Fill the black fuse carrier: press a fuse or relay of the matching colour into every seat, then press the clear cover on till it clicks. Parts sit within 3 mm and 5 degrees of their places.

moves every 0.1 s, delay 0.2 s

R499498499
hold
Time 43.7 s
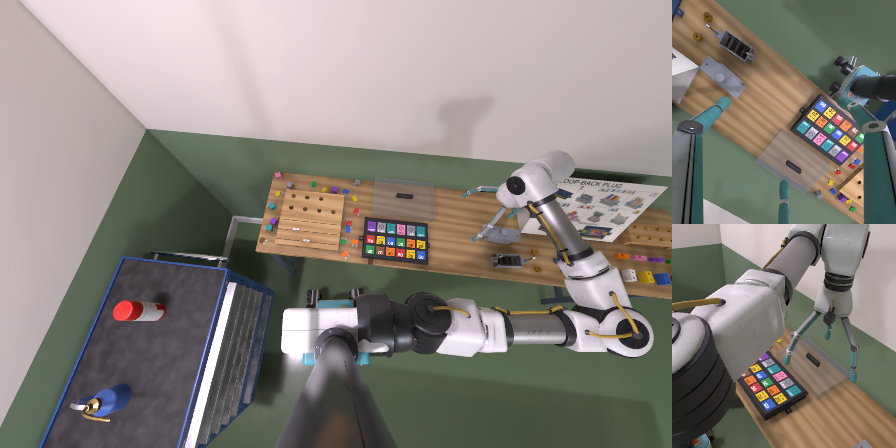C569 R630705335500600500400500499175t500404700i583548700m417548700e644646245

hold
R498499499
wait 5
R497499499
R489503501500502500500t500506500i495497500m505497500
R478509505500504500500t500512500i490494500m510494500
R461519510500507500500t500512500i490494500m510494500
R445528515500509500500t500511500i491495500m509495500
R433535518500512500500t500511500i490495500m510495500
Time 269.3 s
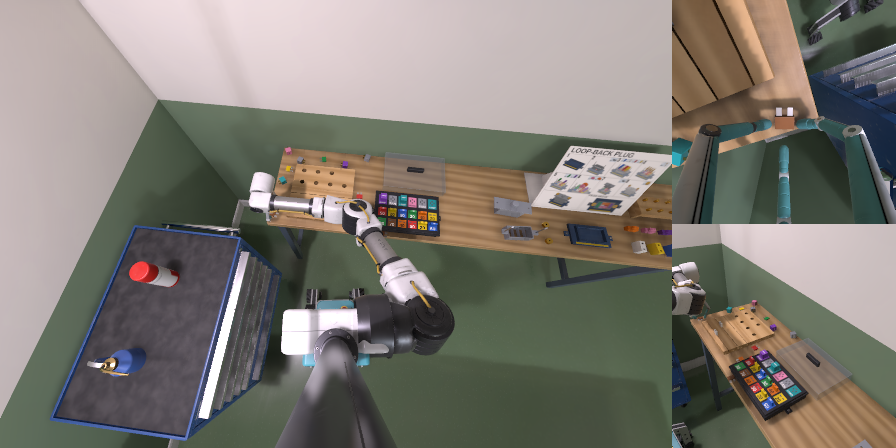C569 R423772371484598508417491445043t500472699i524514699m476514700e519693329

Rt500504500i496497500m505498500
Rt500505500
Rt500505500i496497500m505498500
Rt500501500i500499500m501499500
Rt500504499i494497499m506496499
Rt500505499
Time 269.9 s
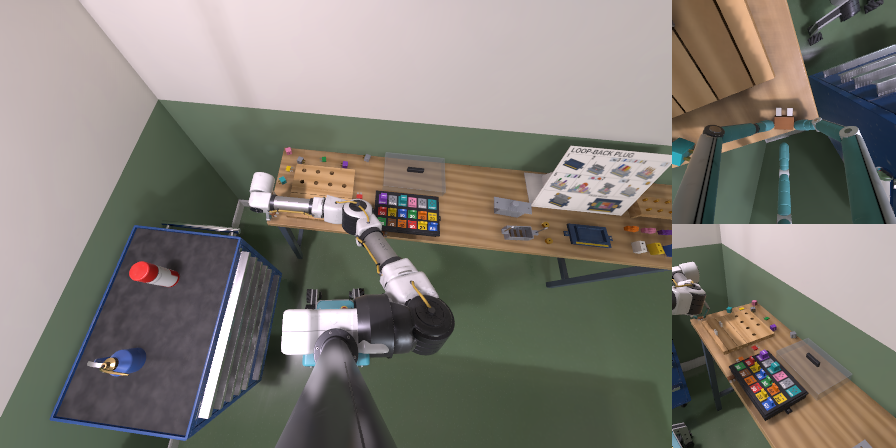C569 R423772371484598508417491445034t500476700i520512699m481511700e519693329

Ri495497499
Ri497496499m502499499
Rt500504499i497495499m502499499
Ri497494499
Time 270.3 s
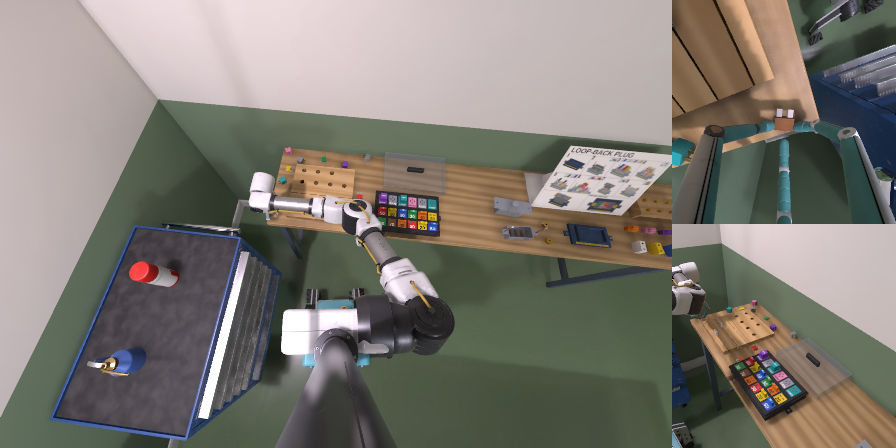C569 R423773371484598508417491445027t500477699i517512699m487508698e519693329

hold
hold
R500489498
R502477499
R513460499501499501500
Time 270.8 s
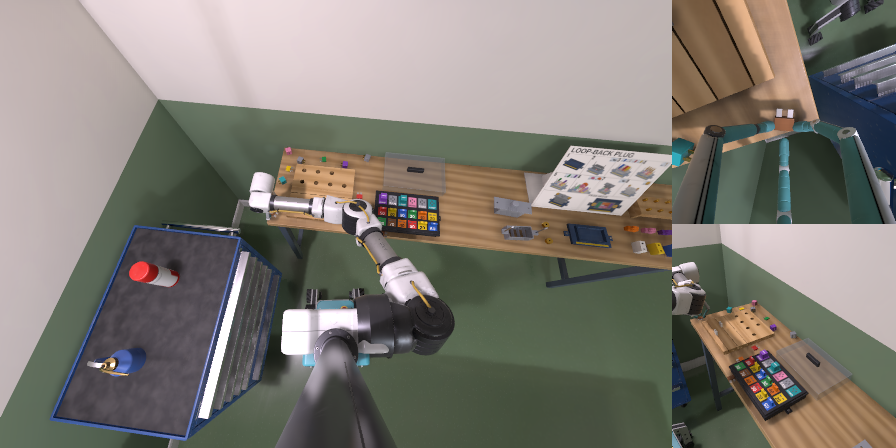C569 R423773371484598508417491445026t500478699i517512699m488507698e519693329

R528452499501497503500
R551459498501495505500
R570472496501494507500
R584486495501493508500e603509506
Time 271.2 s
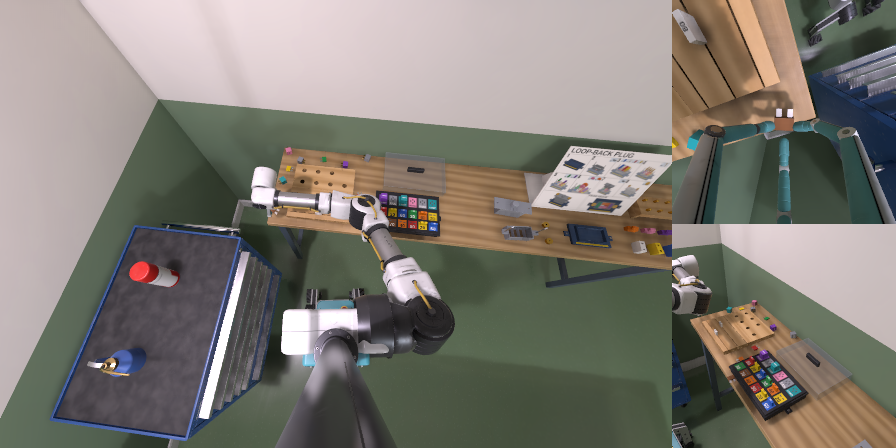C569 R429761371482598509418490444026t500478699i518511699m488507698e526690332

R589493494501492509500
R590496494501492509500
R590497494501492509500
R589498494502492508500
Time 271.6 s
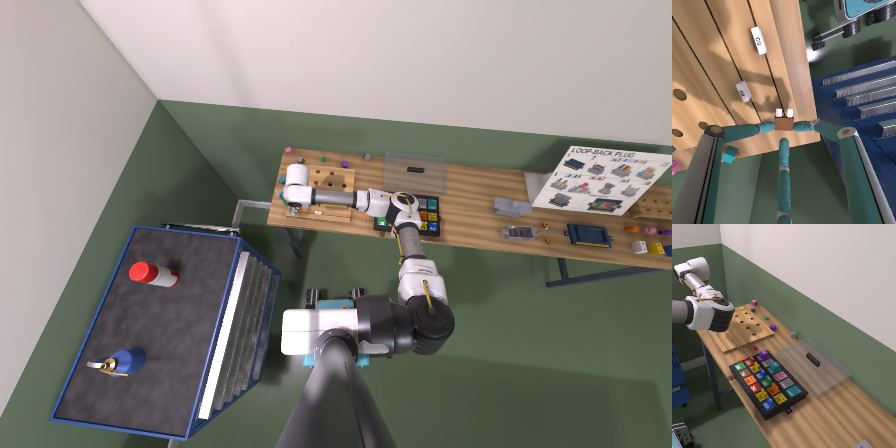C569 R457755369471595509425483437026t500478699i518511699m488507698e565693333

R588498494502492508500
R588498493502492508500
R588498494502492509500
R588499494503492509500
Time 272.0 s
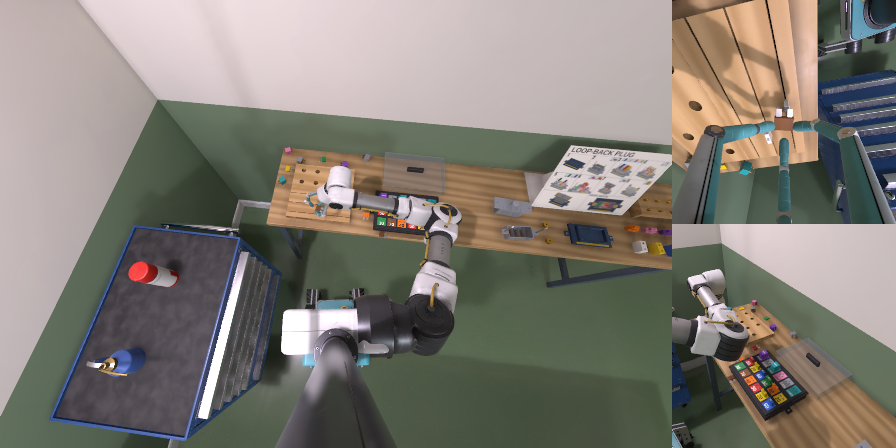C569 R482755368462592508431478431026t500478699i518511699m488507698e588694325

R588499494503492509500
R588498494503493508500
R586498495503493508500e556470443
R574504495503494507500e543474452
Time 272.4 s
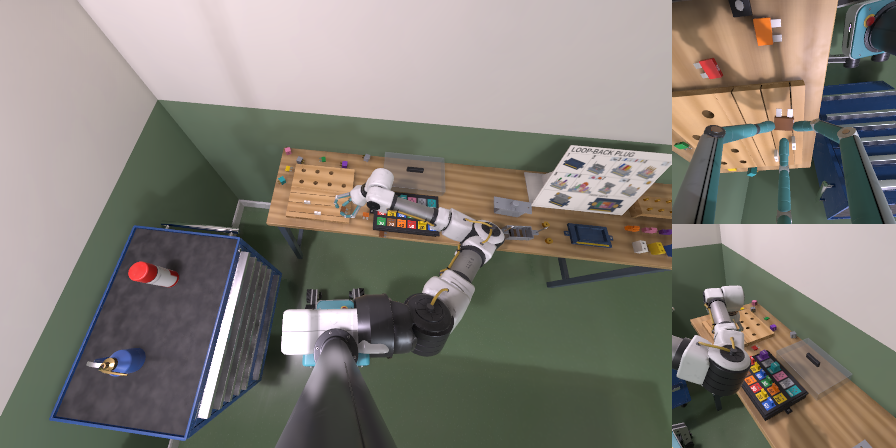C569 R513754366451587507441474423026t500478699i518511699m488507698e620687303

R558511497503495506500
R534519497
R517521499
R509517499
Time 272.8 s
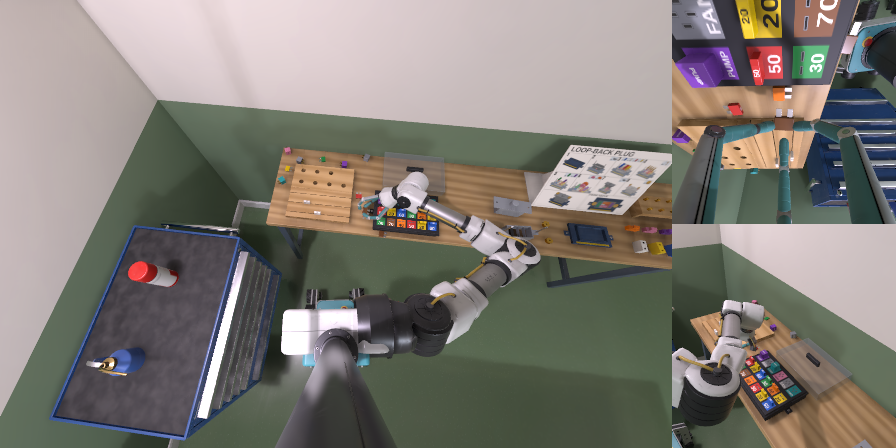C569 R534757365444583507448472419026t500478699i518511699m488507698e631681290

R510512498
R510504497500500498500
R507498498500500495500
R503493498499500492500
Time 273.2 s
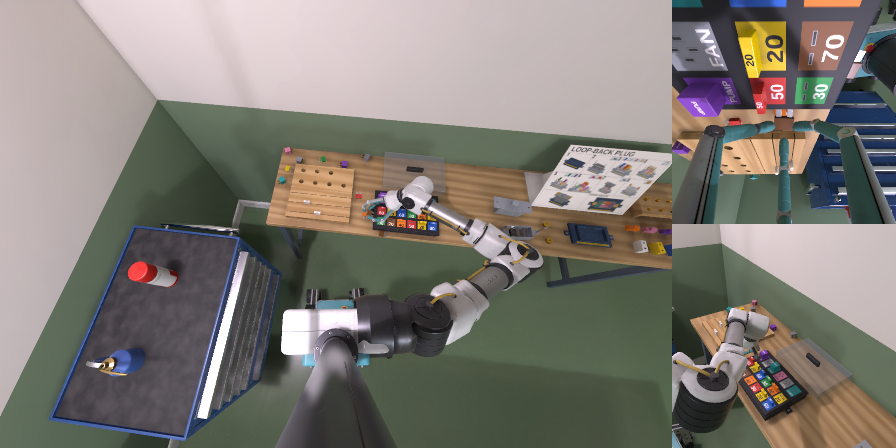C569 R537762365444583507449472419026t500478699i518511699m488507698e631682288

R503492499498500488500
R504491498498500485500
R505490498498500483500
R506491498498500481500
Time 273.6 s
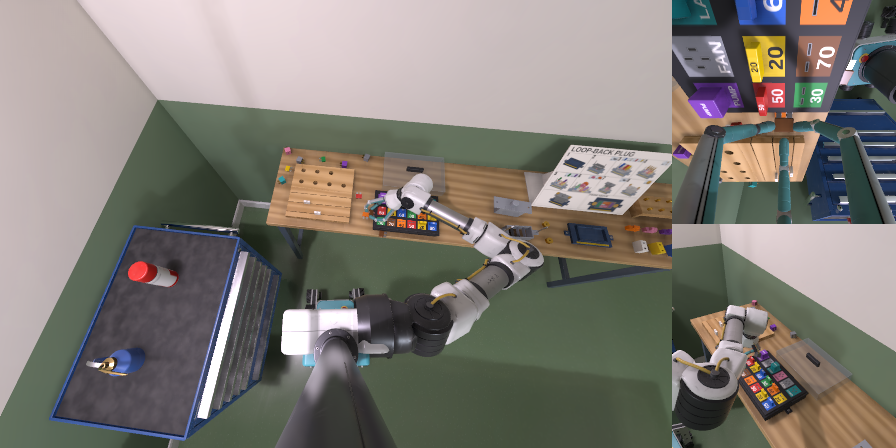C569 R540760364454589505446477419026t500478699i518512699m488507698e630681290

R507493499498500482500
R505496499499500486500
R502496499
R498491498500501497500
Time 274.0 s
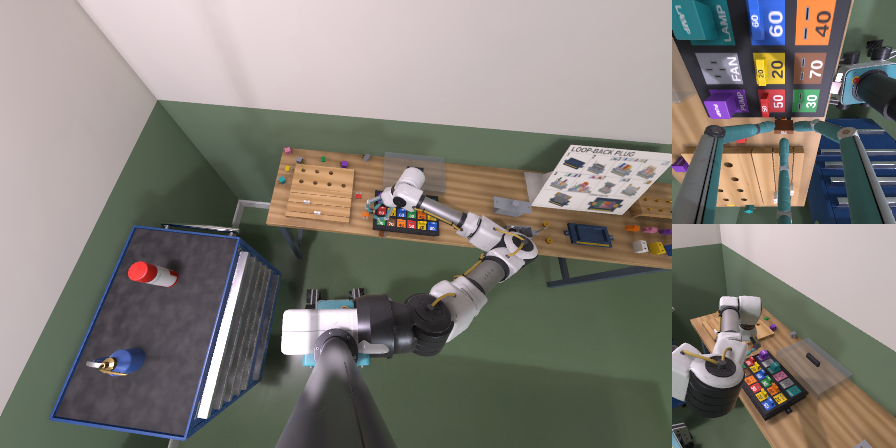C569 R543759364470595503442485420026t500478699i518512700m488507698e628680295

R497484498500505499500
R503482495501519498500
R512484491501535496500
R519488487503547496500
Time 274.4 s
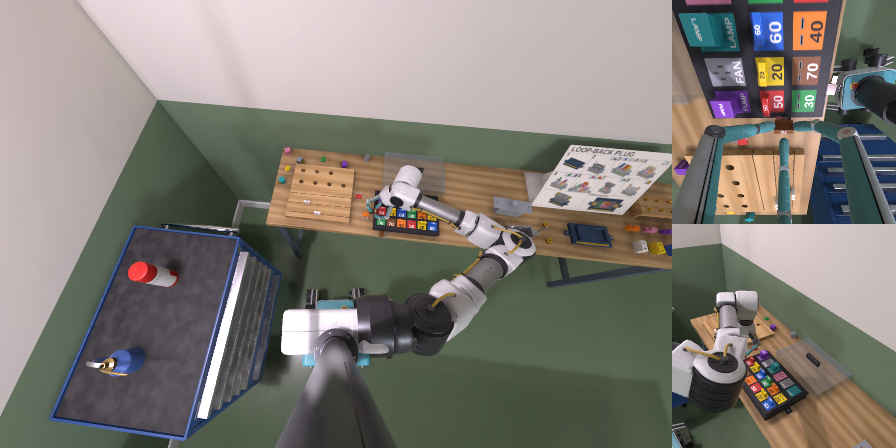C569 R543756364475597504439487421026t500478699i518512700m488507698e627680297

R522490486505554497500
R523491486507556499500e516496472
R522492487508557501500e514496472
R523492486510556504500e513497472
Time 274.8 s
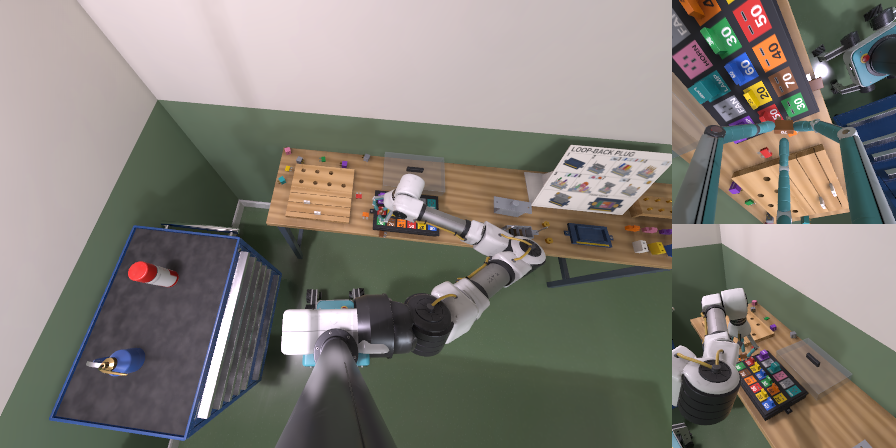C569 R550752361484597518408493461026t500478699i518512700m488507698e631678291

R523492487511555506500
R522494487513552508500
R520497488513547509500
R513504491511534507500
